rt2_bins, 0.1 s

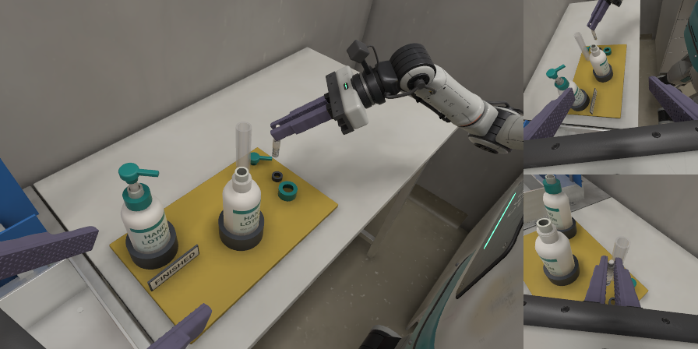R 518 -93 184, 61 54 -58, 67 -75 0, 11. L 368 294 323, 19 -75 -63, -98 -20 -5, 128. Base. Camera 196 332 627, 44 -52 -73, -73 -68 5

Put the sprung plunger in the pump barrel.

0 125 141 144 128 128 135 255 128 128 128 128 128 128 0 128 128 128
